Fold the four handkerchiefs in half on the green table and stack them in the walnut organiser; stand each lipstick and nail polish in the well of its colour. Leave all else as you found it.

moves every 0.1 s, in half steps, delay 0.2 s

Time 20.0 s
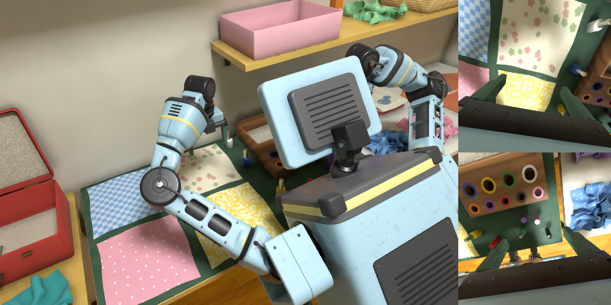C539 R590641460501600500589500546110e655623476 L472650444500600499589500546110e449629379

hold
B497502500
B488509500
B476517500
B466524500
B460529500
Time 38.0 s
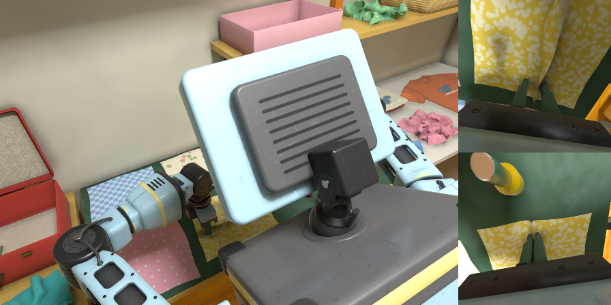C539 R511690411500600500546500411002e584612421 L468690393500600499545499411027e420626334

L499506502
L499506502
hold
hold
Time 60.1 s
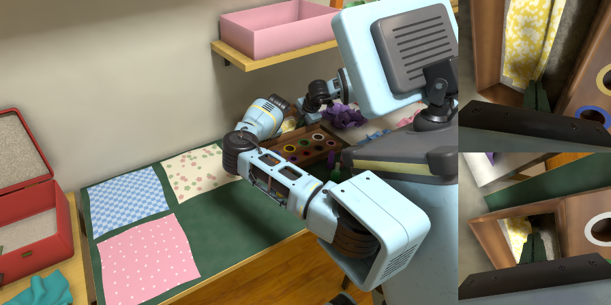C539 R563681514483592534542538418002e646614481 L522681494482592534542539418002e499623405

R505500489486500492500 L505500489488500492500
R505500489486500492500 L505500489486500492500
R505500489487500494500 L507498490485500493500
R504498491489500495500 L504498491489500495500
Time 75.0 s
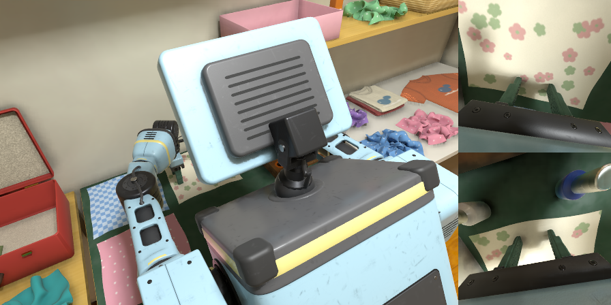C539 R480690473500600500546500411052e544625432 L438690452500600499545499411052e436630376

hold
hold
R500504500
R500506500 L500506500
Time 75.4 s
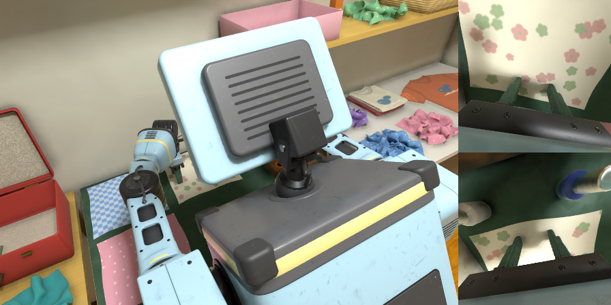C539 R480690473500600499546499411052e543625431 L437690453500600499545499411052e438630376

R499508502
L499508502
R500510500 L499510502
hold
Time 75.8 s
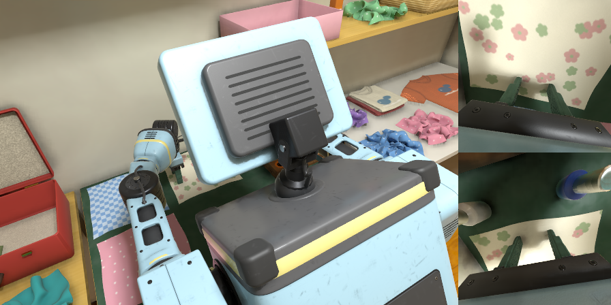C539 R480690473500600499546499411052e543626431 L437690453500600500545499411052e438630376

hold
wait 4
R499512502
R499512502500500500495 L497510501500500500495
hold
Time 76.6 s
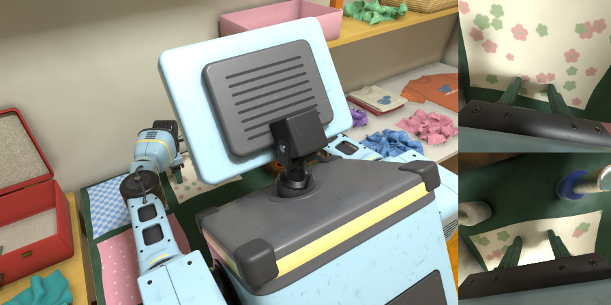C539 R480690473500600499546499411052e543626431 L437690453500600499545499411052e438630376

R499510502
R499510502 L499510502
R499510502500500500495 L499510502500500500494
hold
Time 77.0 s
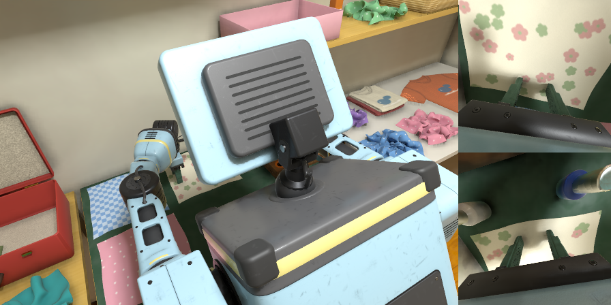C539 R480690473500600499546500411048e543626431 L437690453500600500545500411048e438630376

hold
hold
R499512502500500500495 L497510501500500500495
hold
R499510502500500500497
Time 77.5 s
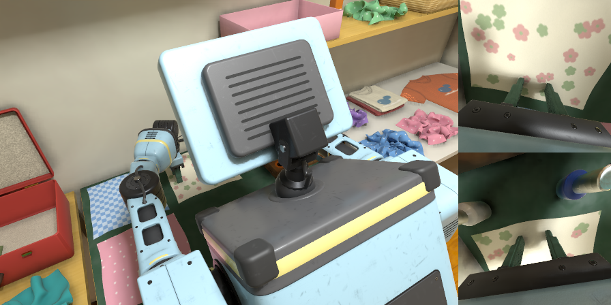C539 R480690473500600500546500411043e543626431 L437690453500600500545500411043e438630376

hold
R499510502500500500497 L499510502500500500495
R499512502
R499512502500500500497
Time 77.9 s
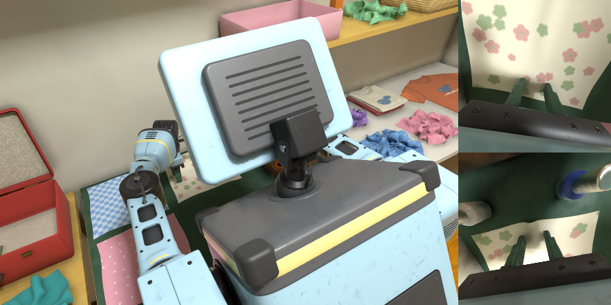C539 R480690473500600500546500411034e543626431 L437690453500600500545500411034e438630376

R499510502
R499510502500500500497 L497510501500500500495
hold
R499512502500500500497 L497510501500500500497
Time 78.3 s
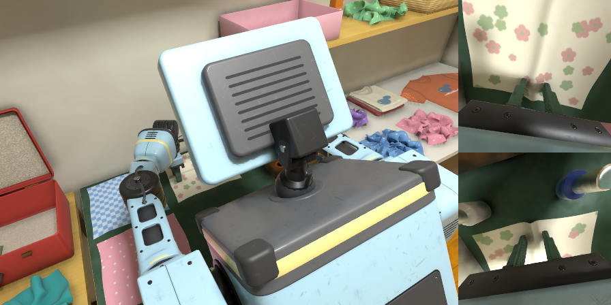C539 R480690473500600500546500411029e543626431 L437690453500600499545500411029e438630376

hold
R499510502500500500497 L499510502500500500497
hold
R499512502500500500497
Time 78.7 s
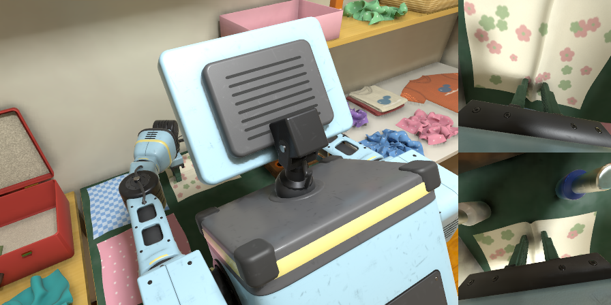C539 R480690473500600500546500411025e543625431 L437690453500600500546500411024e437630376

hold
R499510502500500500497 L498510504501500498494
hold
R498512504499500502497 L497510501500500500500
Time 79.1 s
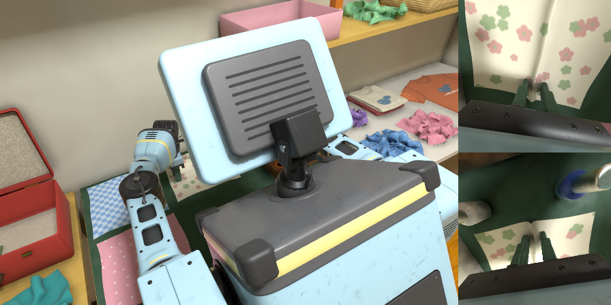C539 R480690473501600500546500411020e543625431 L437690453500600500546500411019e437630376

hold
R498510504500500500497 L499512502500500500495
hold
R499512502500500500497 L499510502
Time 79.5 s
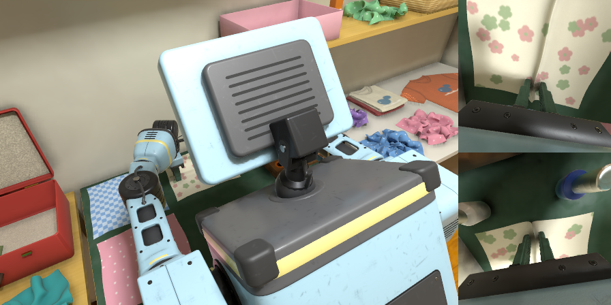C539 R480690473500600499546500411018e543626431 L437690453500600500546500411019e437630376

hold
R499510502500500500497 L498510504500500500495
hold
hold
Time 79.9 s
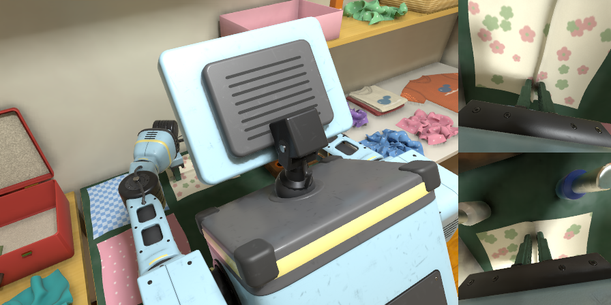C539 R480690473500600500546500411013e543626431 L437690453500600500546500411014e437630376

R499512502 L497510501
R499512502498500499497 L497510501500500500497
hold
R499510502 L499510502498502499503
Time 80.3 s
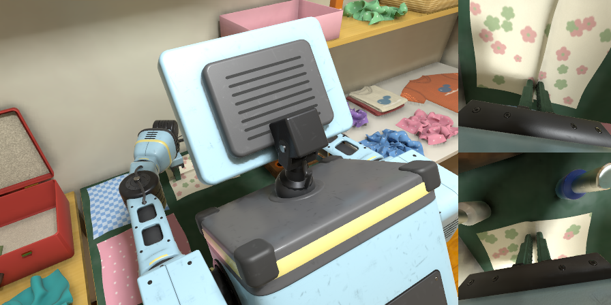C539 R480690473500600500546500411005e543626431 L437690453500600500546500411004e437630376

hold
R500512500500500500495 L499510502500500500495
hold
L500510500
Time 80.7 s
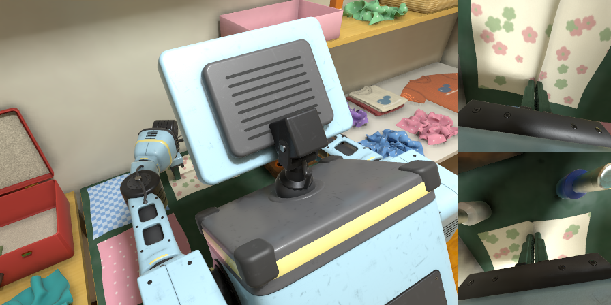C539 R480690473501600500546499411002e543626431 L437690453500600499545499411004e438630377

R500510500
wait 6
R500508500 L500506500
R500504500501500503500 L501502498503500499500
R500496500503500503500 L501494498504500500500
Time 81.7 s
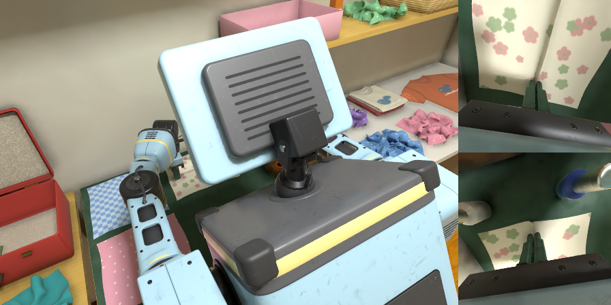C539 R480690473501600500546500411002e543626431 L437690453500600500545500411002e438630376

R500486500505502504500 L501484498505500502500
R501474498509502504500 L501472498509500504500
R502466496513500506500 L504466495511500505500
R502462496514500508500 L502462495513500506500
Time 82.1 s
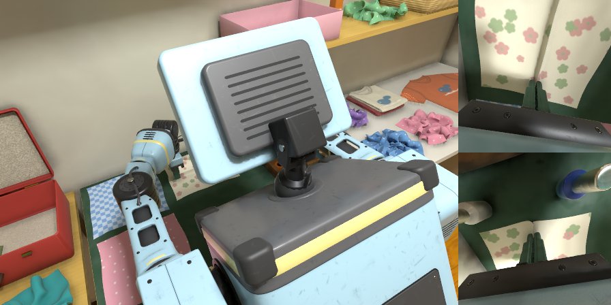C539 R480688473498600503545503411002e548623434 L437688453498600503545504411002e432628373

R502460496514500508500 L502460495515500507500
R502460496516500507500 L502460495516500507500
R502460495516500507500 L503460493517500510500
R503460493517500510500 L503460493517498510500e469474472
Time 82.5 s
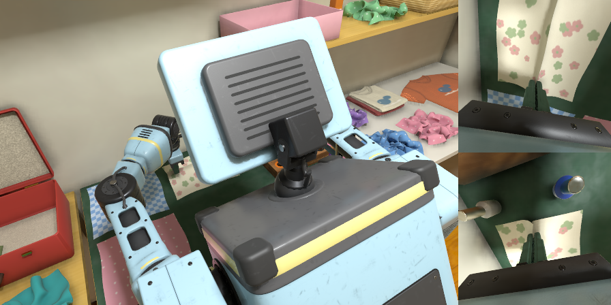C539 R480680472493599514545515412002e556616437 L438680452494599514545515412002e424624368

R506462492517500510500 L503462493518500508500
R505464494517500510500 L503464493518500508500
R503466493516500507500 L503466493516500507500
R503466493516500507500 L503466493516500509500
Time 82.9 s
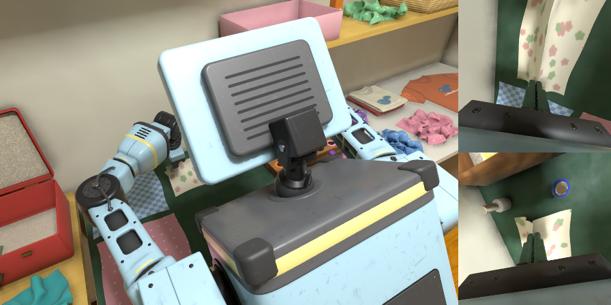C539 R481671471486595527543530415002e564609439 L439671450487595527544530415002e417620363

R504466491516500507500 L503466493516500509500
R506470492516500507500 L504470491516500507500
R507476490515500507500 L505476489515500507500
R506488487510500507500 L506488487511500505500
